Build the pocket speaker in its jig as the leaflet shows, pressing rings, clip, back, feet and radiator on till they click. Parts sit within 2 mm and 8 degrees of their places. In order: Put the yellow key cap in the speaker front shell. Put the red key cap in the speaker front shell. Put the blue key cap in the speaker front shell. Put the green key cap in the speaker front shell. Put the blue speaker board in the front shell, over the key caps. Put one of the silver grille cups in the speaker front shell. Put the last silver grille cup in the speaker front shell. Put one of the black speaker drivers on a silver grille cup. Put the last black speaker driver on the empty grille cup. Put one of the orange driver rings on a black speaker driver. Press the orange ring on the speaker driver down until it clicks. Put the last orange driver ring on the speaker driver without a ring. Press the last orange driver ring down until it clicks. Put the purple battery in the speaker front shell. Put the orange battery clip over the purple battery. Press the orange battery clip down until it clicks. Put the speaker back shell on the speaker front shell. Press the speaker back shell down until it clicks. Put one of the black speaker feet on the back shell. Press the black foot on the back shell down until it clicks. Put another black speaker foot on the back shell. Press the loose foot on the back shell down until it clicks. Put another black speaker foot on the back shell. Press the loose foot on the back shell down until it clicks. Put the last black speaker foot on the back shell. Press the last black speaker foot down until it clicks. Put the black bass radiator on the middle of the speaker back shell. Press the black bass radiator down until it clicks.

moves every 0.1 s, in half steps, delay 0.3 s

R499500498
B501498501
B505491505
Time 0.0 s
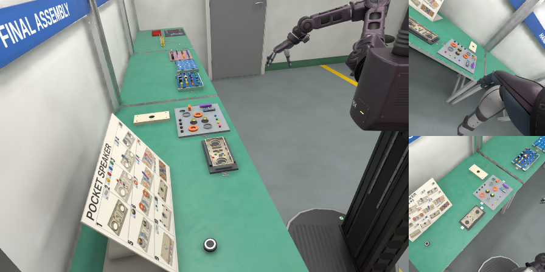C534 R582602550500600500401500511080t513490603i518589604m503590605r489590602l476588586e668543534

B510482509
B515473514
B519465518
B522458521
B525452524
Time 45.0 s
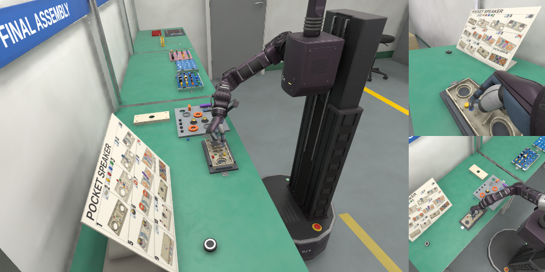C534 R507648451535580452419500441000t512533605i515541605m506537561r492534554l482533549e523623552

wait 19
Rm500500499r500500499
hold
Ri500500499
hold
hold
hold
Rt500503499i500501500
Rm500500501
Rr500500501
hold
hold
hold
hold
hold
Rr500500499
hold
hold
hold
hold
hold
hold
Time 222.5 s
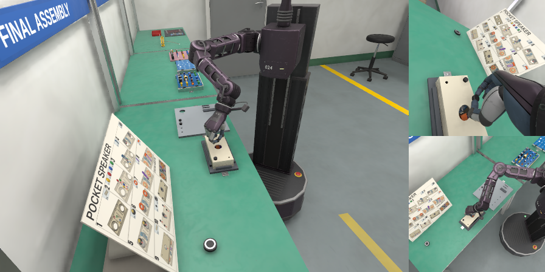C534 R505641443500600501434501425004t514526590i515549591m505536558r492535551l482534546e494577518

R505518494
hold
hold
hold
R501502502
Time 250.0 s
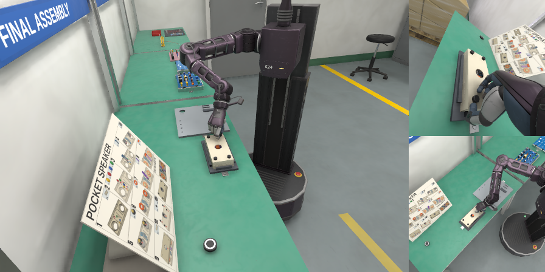C534 R506649471500600500465500406014t514520591i514558592m505536562r492534555l482533549e475582544

R509494521
R508496527
R507498522
R505500514
R504506505
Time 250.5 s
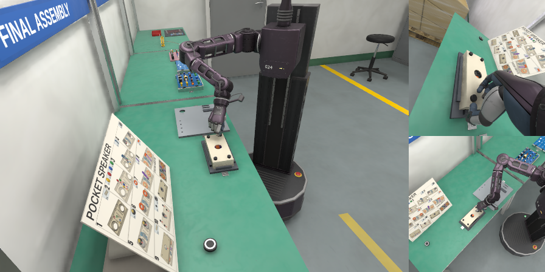C534 R507647474500600500465500407014t514520591i514558592m505536563r492534555l482533550e474581547

R504510502
R503510500
R503512500
R503514500
R502518503
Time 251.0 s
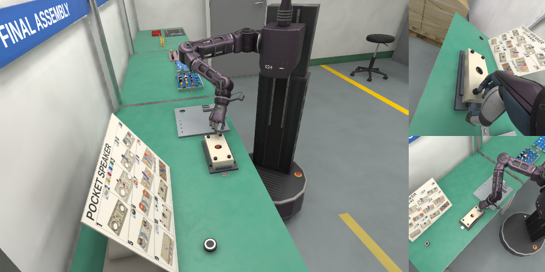C534 R507648476500600500465500407014t514520591i514558591m505536563r492534555l482533550e474582548

R502520503e502504496
R504524505i499501503
R504528505i499501504
R504530505i499502505
R504534505i499502506
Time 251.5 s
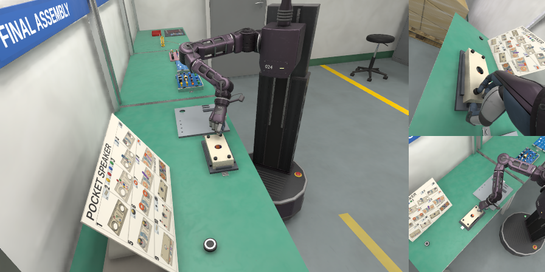C534 R507649476499600498465498407014t514520591i515557589m505536563r492534555l482533550e474582547

R504536505
Ri499503507
Ri499503508
Ri498504509
hold
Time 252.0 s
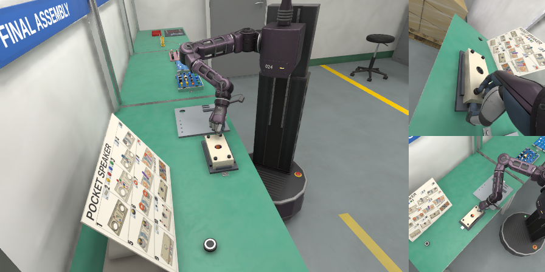C534 R507649476499600496464496407014t514520591i515557588m505536563r492534555l482533550e474583548

R505534506
R505520506
R505502506
R504484505
R502470503
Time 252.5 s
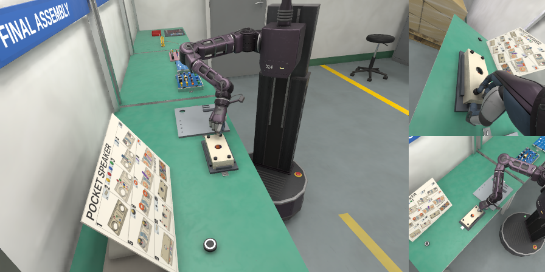C534 R507649476499600496464496407014t514520591i515557589m505536563r492534555l482533550e474583548

R501474502
Ri501498497
R503496500i501497495
hold
hold
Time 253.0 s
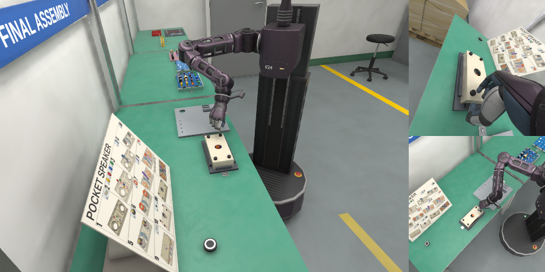C534 R507644477500600500465500407016t514520591i513561597m505536563r492534555l482533550e474580548

B501502500
B505507500
B511514500
B517522500
B522529500
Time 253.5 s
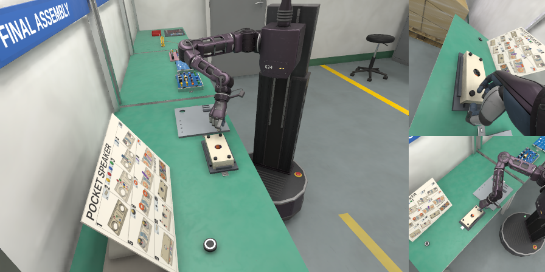C534 R508643476500600500465500406014t514520591i514558592m505536563r492534555l482533550e474580547

B527535500
B532541500
B535545500
B537549500
B539552500
